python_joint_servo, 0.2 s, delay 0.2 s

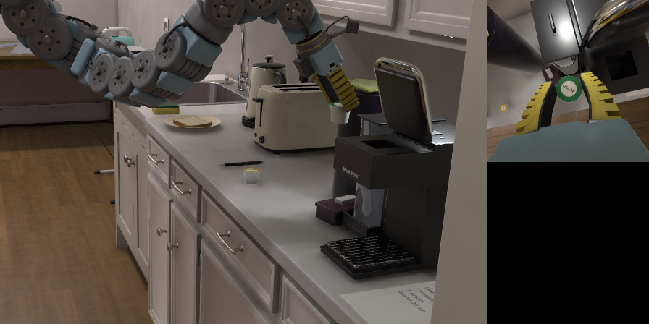R joints 17 21 27 19 59 -38 -21, 693 -393 297, 55 -1 -84, -1 -100 0, 44. Torso joints 340. Base. Camera 29 -1530 556, 36 89 -29, 93 -36 4
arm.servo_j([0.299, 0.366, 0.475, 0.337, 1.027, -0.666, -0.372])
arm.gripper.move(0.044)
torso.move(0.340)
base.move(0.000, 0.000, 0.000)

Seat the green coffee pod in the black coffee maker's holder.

arm.servo_j([0.299, 0.366, 0.475, 0.338, 1.030, -0.666, -0.370])
arm.gripper.move(0.042)
base.move(0.000, -0.091, 0.000)
